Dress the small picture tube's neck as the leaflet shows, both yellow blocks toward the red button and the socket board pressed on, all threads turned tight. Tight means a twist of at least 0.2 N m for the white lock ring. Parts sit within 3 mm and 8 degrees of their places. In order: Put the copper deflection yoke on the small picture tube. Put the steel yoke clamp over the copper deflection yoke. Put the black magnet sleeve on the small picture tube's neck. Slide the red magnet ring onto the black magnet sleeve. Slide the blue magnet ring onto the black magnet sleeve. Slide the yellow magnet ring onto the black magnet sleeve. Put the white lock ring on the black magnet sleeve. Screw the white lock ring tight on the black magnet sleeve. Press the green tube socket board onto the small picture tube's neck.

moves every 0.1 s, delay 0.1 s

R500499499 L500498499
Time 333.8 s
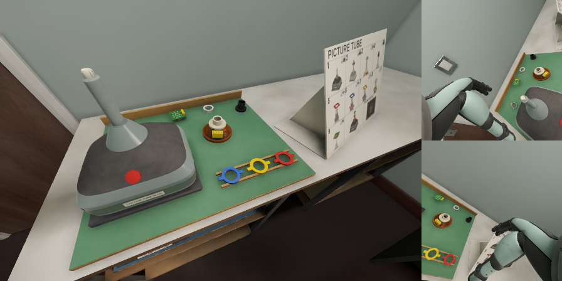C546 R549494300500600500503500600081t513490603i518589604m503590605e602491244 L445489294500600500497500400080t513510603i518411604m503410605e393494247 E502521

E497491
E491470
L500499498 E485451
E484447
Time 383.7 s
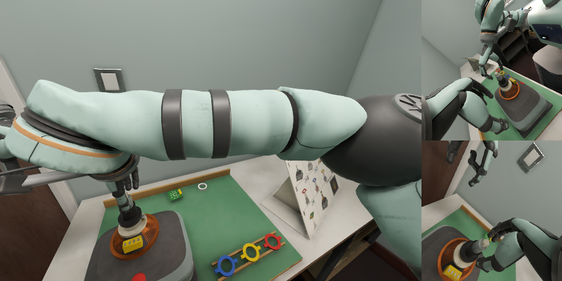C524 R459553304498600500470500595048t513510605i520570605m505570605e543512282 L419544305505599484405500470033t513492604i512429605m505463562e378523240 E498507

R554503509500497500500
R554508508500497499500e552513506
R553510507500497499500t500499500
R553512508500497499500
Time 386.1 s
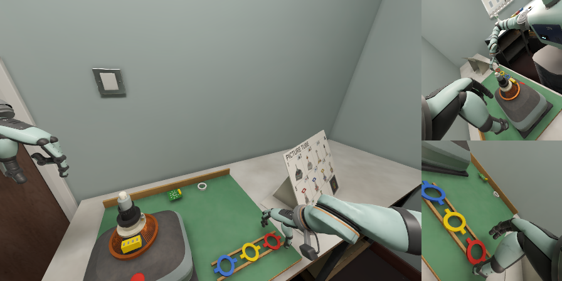C524 R550609320500600500449500586062t513502605i520576605m505577605e622546260 L418543305505599484405500470033t513492604i512429605m505463562e377523240 E498507

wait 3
R499498499
hold
R500499499
hold
hold
R500505499
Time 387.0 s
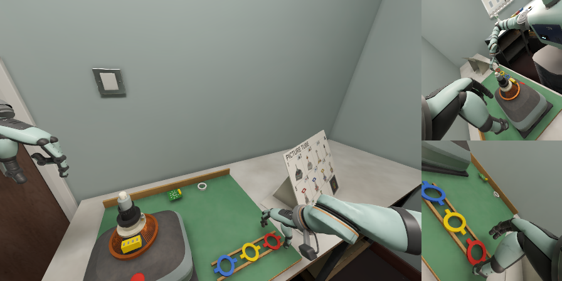C524 R549609320500600500449500586062t513502605i520576605m505577605e622546260 L418543305505599484405500470033t513492604i512429605m505463562e377523240 E498507

R500511499t500502500i500497500m500497500
R500514499499500501500t500504500i500495500m500495500
R500514499t500504500i500495500
R501512498t500504500i500495500m500495500
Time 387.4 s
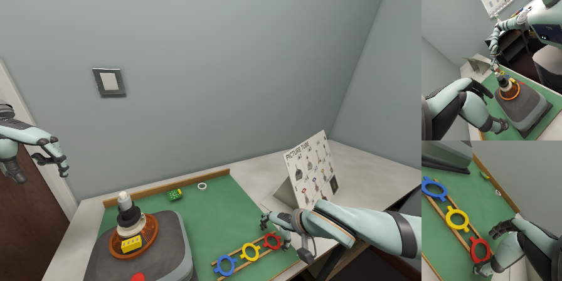C524 R549613320500600500449500586058t513503605i520574605m505574605e621548261 L418543305505599484405500470033t513492604i512429605m505463562e377523240 E498507

R500508498t500504500i500495500m500495500
R500503499t500504500i500495500m500495500
Rt500504500i500499500m500495500
Rt500504500i500501500m500495500
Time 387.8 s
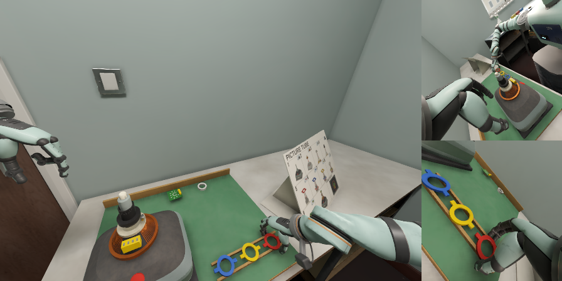C524 R549617320499600500449500586049t513508605i520569605m505569605e621550262 L418543305505599484405500470033t513492604i512429605m505463562e377523240 E498507

Rt500504500i500501500m500500499
Rt500504500m500501500
Rt500499500m500499500
Rt500504500i500497500m500495500
Rt500509499i500494500m500492499
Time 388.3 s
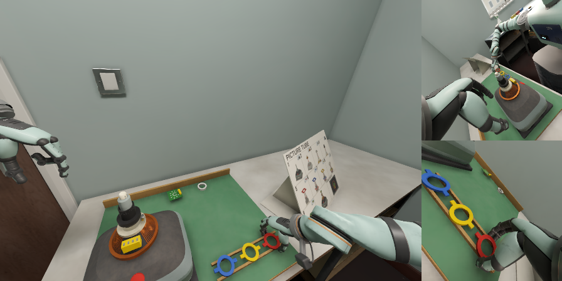C524 R549617320499600500449500586045t513511605i520570605m505569606e621550262 L418543305505599484405500470033t513492604i512429605m505463562e377523240 E498507

Rt501514498i500492500m500491498
hold
Rt501513498i499492499m500490498
Rt500512498
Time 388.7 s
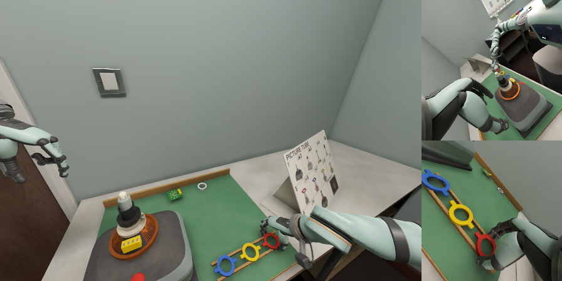C524 R549617320499600500449500586041t513514604i520568606m506567606e621550261 L418543305505599484405500470033t513492604i512429605m505463562e377523240 E498507

R500497498
R500489498
R500479499
R497465499
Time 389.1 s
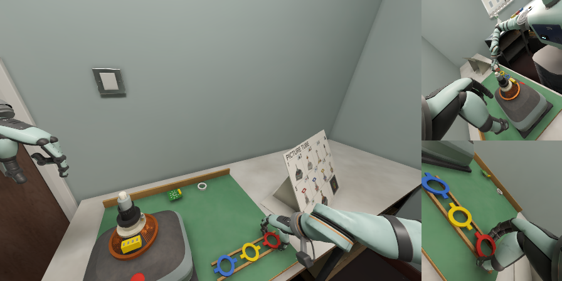C524 R549614319499600500449500586041t513513604i520567605m506566606e621549261 L418543304505599484405500470033t513492604i512429605m505463562e377523240 E498507

R492454498e498480499
R485451496e494479504
R479452495
R473454495
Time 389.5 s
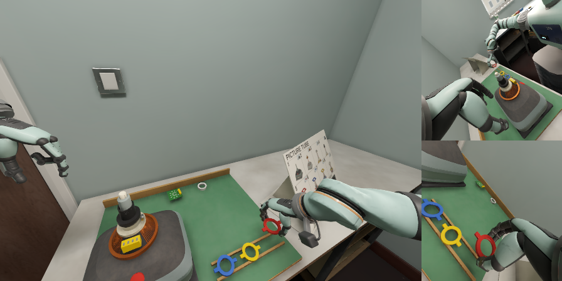C524 R544595318499600500449500586041t513513604i520567605m506566606e621541260 L418543304505599484405500470033t513492604i512429605m505463562e377523240 E498507

R468457494500499500500
R464460493
R462463492
R460466492
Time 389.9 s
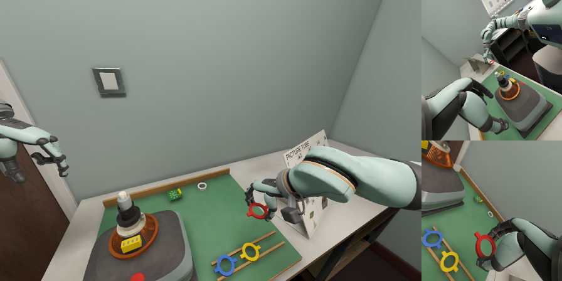C524 R530577316500600500448500586041t513513604i520567605m506566606e613534268 L418543304505599484405500470033t513492604i512429605m505463562e377523240 E498507

R458468492
R457470491
R456472491
R455474491
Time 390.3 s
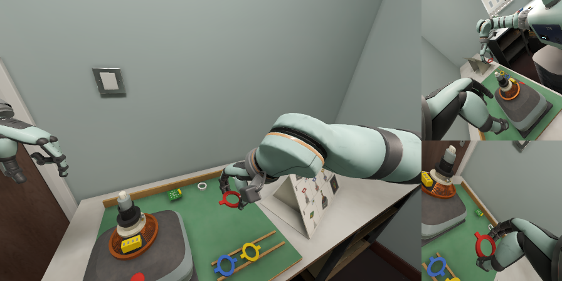C524 R511563312500600499448500586041t513513604i520567605m506566606e599526278 L418543304505599484405500470033t513492604i512429605m505463562e377523240 E498507

R454476491
R453477490501500501500
R453478490
R453481491
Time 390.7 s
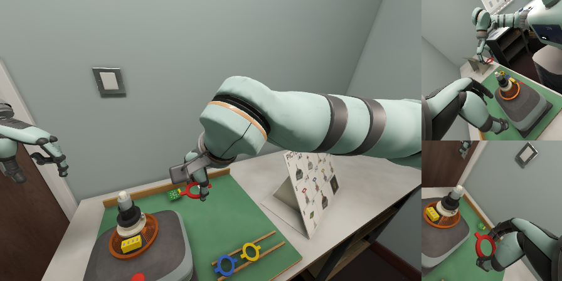C524 R490553308500600500449500586041t513513604i520567605m506566606e579518283 L418543304505599484405500470033t513492604i512429605m505463562e377523240 E498507

R452483490
R452485490
R453488491
R459494492
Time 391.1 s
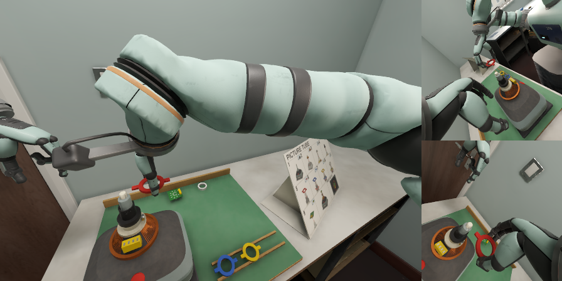C524 R468547304500600500449500586041t513513605i520567605m506566606e557512283 L419543304505599484405500470033t513492604i512429605m505463562e377523240 E498507

R467499493
R482505496
R495509498
R501506499
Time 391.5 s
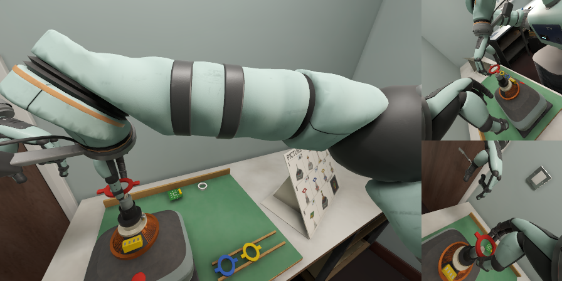C524 R456548302500600500449500586041t513513605i520567605m506566606e543511281 L419543304505599484405500470033t513492604i512429605m505463562e378523240 E498507

hold
hold
hold
hold
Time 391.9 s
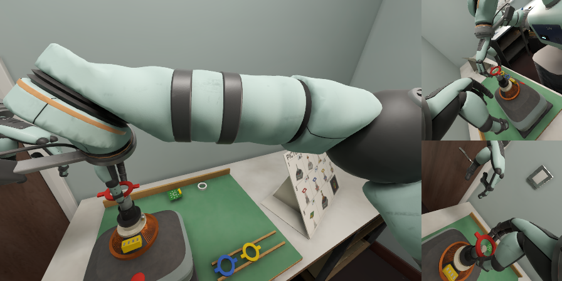C524 R455549302499600500449500586041t513513604i520567605m506566606e543512282 L419543304505599484405500470033t513492604i512429605m505463562e377523240 E498507

hold
R502499499
R502499499
R502498499
hold
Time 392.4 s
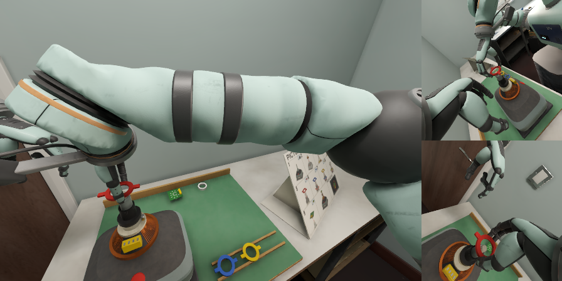C524 R455549302499600500448500586041t513513604i520567605m506566606e543512282 L419543304505599484405500470033t513492604i512429605m505463562e378523240 E498507

hold
R501506500
R501514501501499499500
R501517501
R501518500
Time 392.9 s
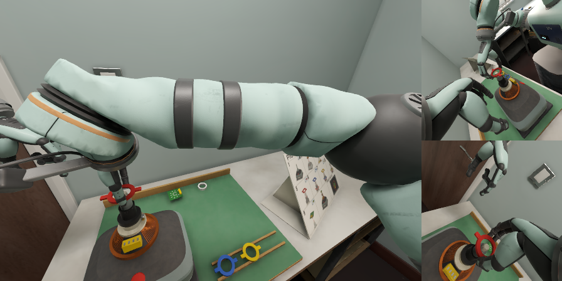C524 R456552303500600501448499585041t513513604i520567605m506566606e543514283 L419543304505599484405500470033t513492604i512429605m505463562e377523240 E498507

R501514499
R501509499
R501507498
R501507499
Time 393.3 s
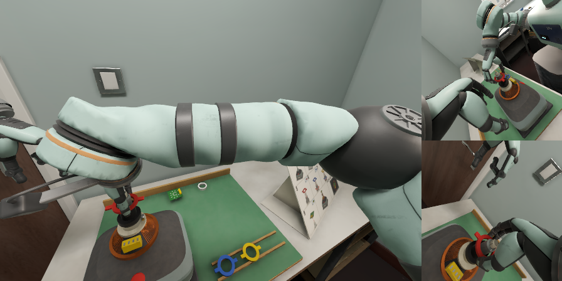C524 R455559303500600501448499585041t513513604i520567605m506566606e543517284 L419543304505599484405500470033t513492604i512429605m505463562e378523240 E498507

R501509499
R502511499
R502511499
R501508499
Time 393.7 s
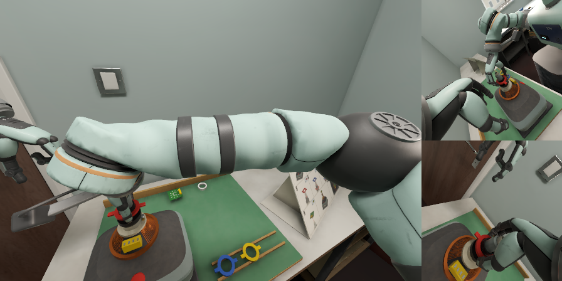C524 R456564303500600501448499585041t513513604i520567605m506566606e543519286 L419543304505599484405500470033t513492604i512429605m505463562e378523240 E498507

R501503499
hold
hold
Rt500507499i500497500m500496499
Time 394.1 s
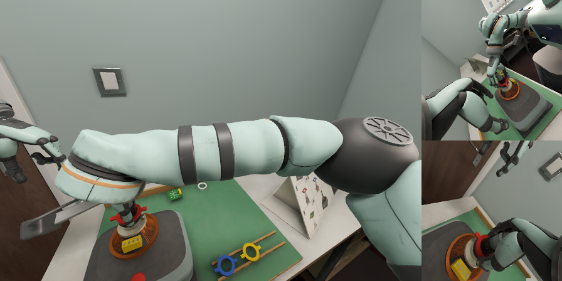C524 R456566303500600501448499585041t513513604i520567605m506566606e543520286 L419543304505599484405500470033t513492604i512429605m505463562e378523240 E498507

R501499499t501500500i500499500m500499500
Rt500499500i500501500m500501500
Rt500499500i500502500m500502500
Rt500499500i500503500m500503500
Rt500498500i500503500m500503500
Rt500495500i500504500m500505500
Rt500496500i500502500m500504500
Rm500502500
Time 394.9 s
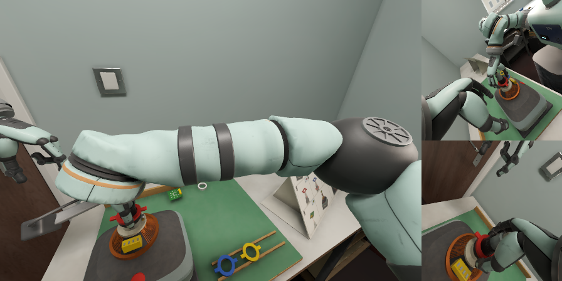C524 R456567303500600501448499585049t513509605i520571605m506570606e543520286 L419543304505599484405500470033t513492604i512429605m505463562e378523240 E498507

hold
R501493499t500495500i500505500m500504500
R501485499
R501474499
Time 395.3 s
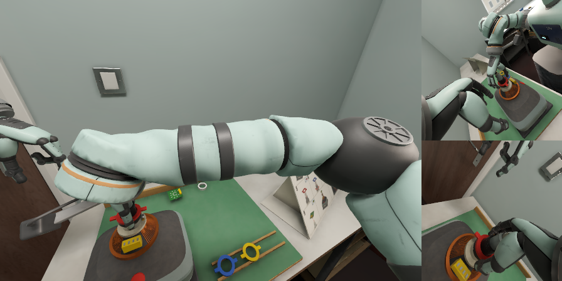C524 R456566303500600501448499585054t513506605i520572605m506573606e543520286 L419543304505599484405500470033t513492604i512429605m505463562e378523240 E498507

R501464499e498489494
R501461499
R501465498
R501472499
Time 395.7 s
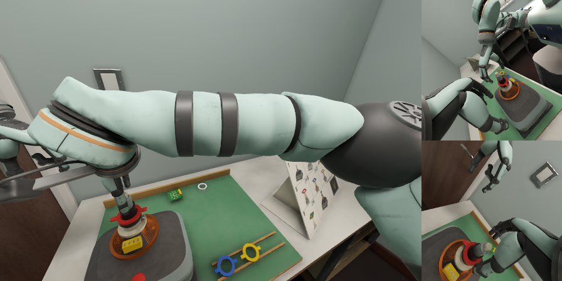C524 R455553303500600501448500585062t513502605i520576605m506576606e543514283 L419544305505599484405500470033t513492604i512429605m505463562e377523240 E498507

R502480500
R502488499
hold
hold
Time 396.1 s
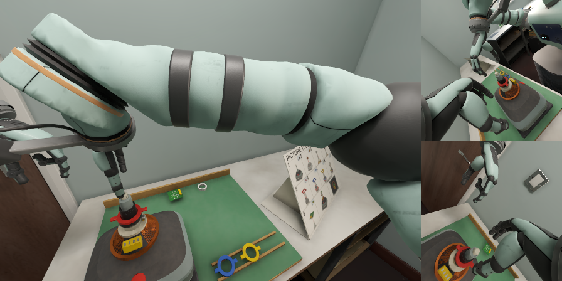C524 R456544303500600501448500585062t513502605i520576605m506576606e542510281 L419544305505599484405500470033t513492604i512429605m505463562e378523240 E498507

hold
B496502500
B485506500
B472511500
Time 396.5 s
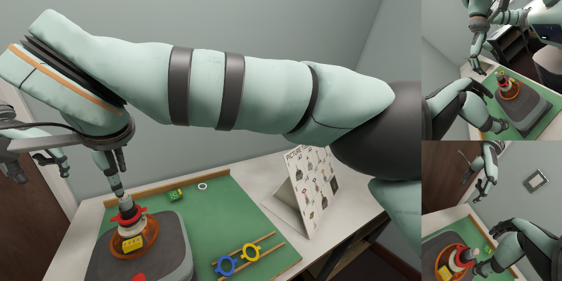C524 R456544303500600501448500585062t513502605i520576605m506576606e542510280 L419544305505598483405500470033t513492604i512429605m505463562e377523239 E498507

B465513500
B468512501
B480507501
hold
